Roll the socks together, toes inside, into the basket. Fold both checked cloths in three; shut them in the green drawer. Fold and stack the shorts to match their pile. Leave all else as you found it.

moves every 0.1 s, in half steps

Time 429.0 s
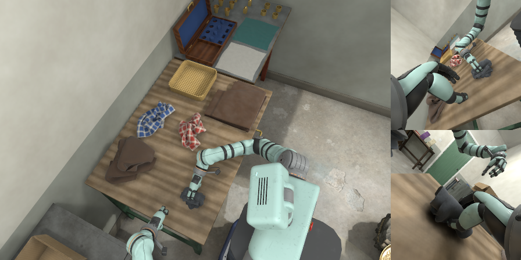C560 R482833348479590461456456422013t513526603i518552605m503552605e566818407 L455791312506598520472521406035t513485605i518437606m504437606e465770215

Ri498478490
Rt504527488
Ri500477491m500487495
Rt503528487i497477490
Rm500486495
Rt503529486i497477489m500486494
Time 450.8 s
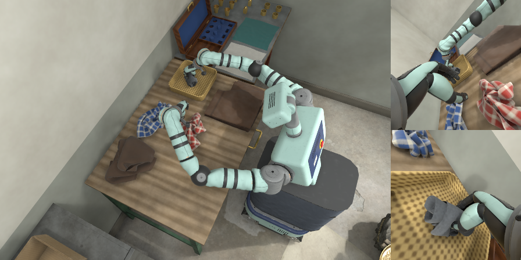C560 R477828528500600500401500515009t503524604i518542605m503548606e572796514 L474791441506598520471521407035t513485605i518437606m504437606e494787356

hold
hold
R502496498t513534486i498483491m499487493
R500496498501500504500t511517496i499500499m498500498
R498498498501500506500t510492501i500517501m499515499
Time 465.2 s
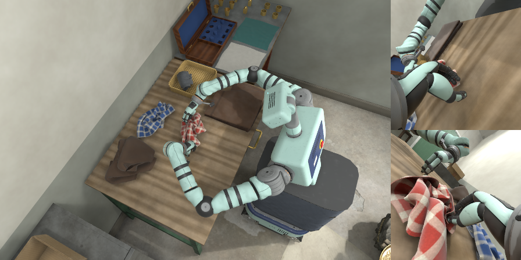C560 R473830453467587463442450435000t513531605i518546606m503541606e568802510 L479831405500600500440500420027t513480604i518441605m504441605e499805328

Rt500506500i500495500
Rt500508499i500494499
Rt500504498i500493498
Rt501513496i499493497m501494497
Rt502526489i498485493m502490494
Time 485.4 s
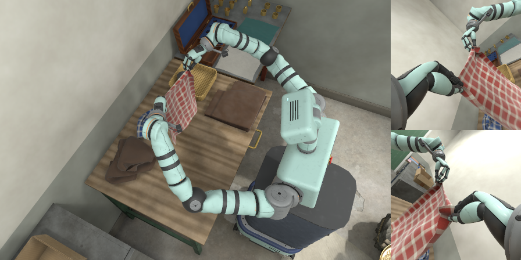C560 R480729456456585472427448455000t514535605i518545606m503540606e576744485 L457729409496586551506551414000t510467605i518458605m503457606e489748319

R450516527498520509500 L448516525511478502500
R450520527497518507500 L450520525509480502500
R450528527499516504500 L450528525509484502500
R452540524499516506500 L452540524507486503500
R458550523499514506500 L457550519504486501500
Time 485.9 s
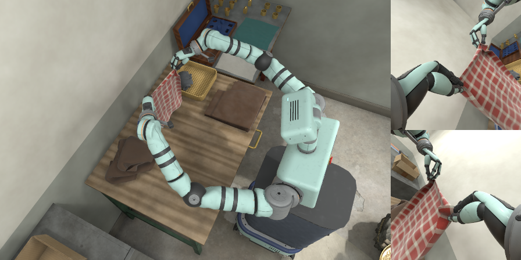C560 R466737463448582478424443469000t514535605i518545606m503539606e570749481 L442737416487582555519557420000t510467605i518458605m503457606e489753325

R477554515500508502500 L476552511502490502500
R498554502 L496552501
R522552489502498498500 L520552488498502500500
R541552481503494495500 L538552478494506499500
R548548478505490493500t503535480 L546546474493508497500
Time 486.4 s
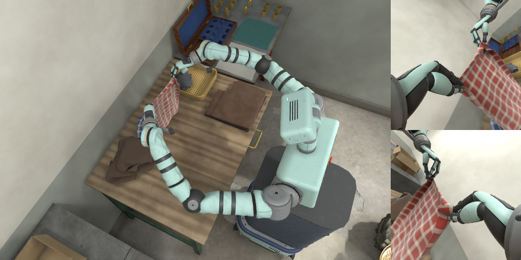C560 R466752463448583479423444469000t514535605i518545606m503538605e573758485 L442753416486583554520556420000t510467605i518458605m503456606e488764320

R550542475503488493500e531518522 L548542474493510497500e502522461
R552538475503490493500 L551538473491512498500
R554534474503490493500 L553534470491510498500
R557532472502488491500 L555532470493510497500
R557530470504488491500 L557530470493510497500
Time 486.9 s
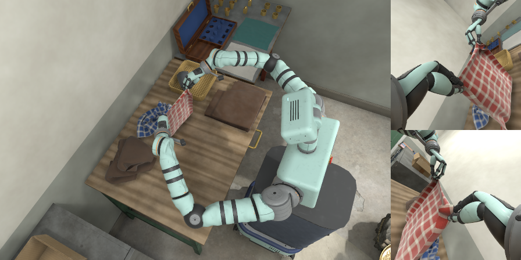C560 R480764456455586477423450460000t514535605i518545606m503538605e584762491 L456764409492587549514550415000t510467605i518458605m503456606e490769308

R555532472505490493500 L557530470492510500500
R555532472503490493500 L555532470491512498500
R555532472503488493500 L555532470491512498500
R555534472504488491500 L555534472492510500500
R555534472504490491500 L555534472492510500500
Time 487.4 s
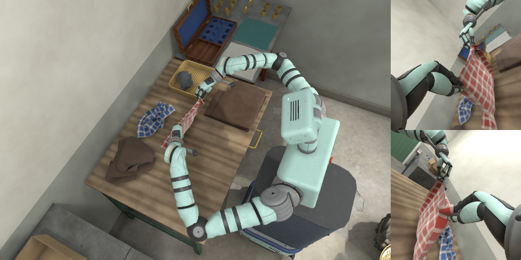C560 R493772449462589477424455452000t514535605i518545606m503538605e594764495 L470772402496590544506545411000t510467605i518458605m503456606e492773297

R555534472505490493500 L553534470491510498500
R553536472505490493500 L553534472491510498500
R553536472504490491500 L553534472492508500500
R553534472504490491500 L553536472492508500500
R553536472505490493500 L553536472489510498500
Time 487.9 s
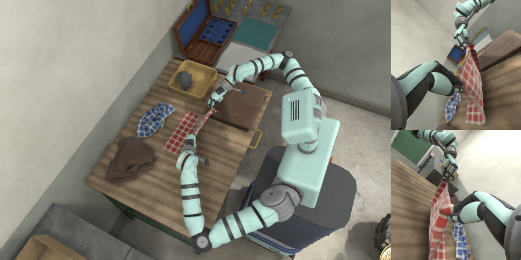C560 R509784441470593478426463444000t514535605i518545606m503538605e602765497 L485784394500593537499537407000t510467605i518458605m503456606e496775288

R553538472505490493500 L553536472490510500500
R553536472507490492500 L553538472490510500500
R551536473507490492500 L553538472490510500500
R551538471507490492500 L553536472490510500500
R551538473507490492500 L551538473490510500500
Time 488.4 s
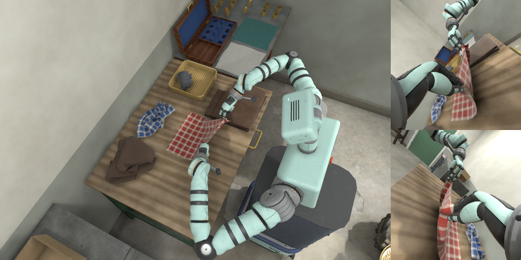C560 R523795434478596481429471436000t514535605i518545606m503538605e609767498 L500795387502596529490529405000t510467605i518458605m503456606e499776282

R551538473507490492500 L552540475490510500500
R550540473507490492500e511502502 L552540475492510500500
R550540475505490493500 L551538473492508502500
R546536476505492493500 L548536476490508502500
R542532477505492493500 L543532479490508500500
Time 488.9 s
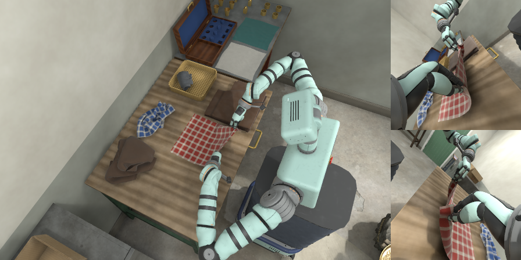C560 R537807427485598485433479429000t514535605i518545606m503538605e613768499 L513807381503598521482521404000t510467605i518458605m503456607e502778277

R535526480505492495500 L535528482494506499500
R524518487503494495500 L526520486496504501500
R513508493502498498500 L515508493
L505500497498502500500
hold
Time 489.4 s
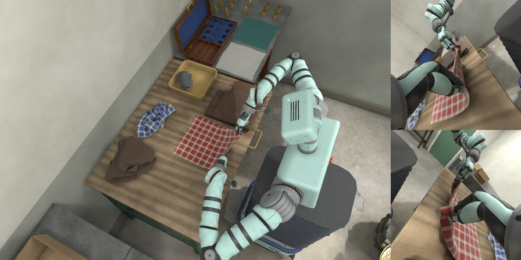C560 R542811424488598487435482426000t514535605i518545606m503538605e614770499 L518812378503598517478517404000t510467605i518458605m503456607e503780276

hold
hold
R495498503499498496500 L493498504499500496500
R486498509497496495500 L483498508499502494500
R476498513492496493500 L472498512498504490500
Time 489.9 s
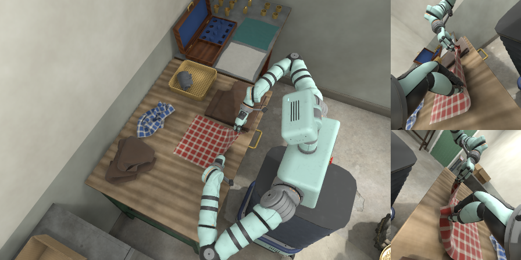C560 R540812426492598485436483425000t514535605i518545606m503538605e612770499 L516812379507598516477517404000t510467605i518458605m503456607e503780278

R469498517492496491500 L464498516498506488500
R465500520492494489500 L459498519497506486500
R464502522491492488500 L457500521495506487500
R464504522489494488500 L457504521495506485500
R463508520489494486500 L457508521494506483500
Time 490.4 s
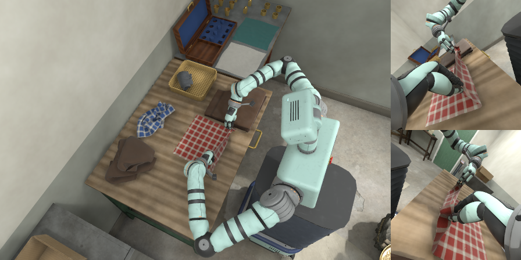C560 R529813431504597475439483423000t514535605i518545606m503538605e605773497 L504813385523597511474517405000t510467605i518458605m503456607e498782286

R463514520489494486500 L457514521494506483500
R463518520489494486500 L457518519496504482500
R463520520489494486500 L461520518494504483500
R467522517489494486500 L463522518495506485500
R469526517491494488500 L465526518495506487500
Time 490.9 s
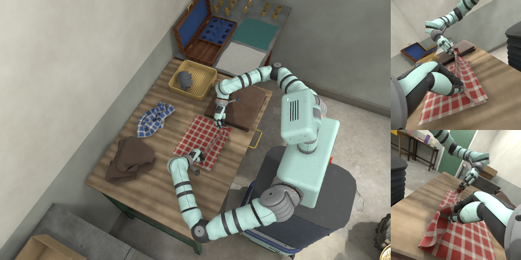C560 R519819436520591465441482421000t514536605i518545606m503538605e593780493 L493819390540592505471517406000t510467605i518458605m503456607e495787299

R469530517494494489500 L467528517495506487500
R471532516494494489500 L468532515496504489500
R474536514494494489500 L472534514496504489500
R482536510494496491500 L480534510496504491500
R488534509497498495500 L485532507497502495500
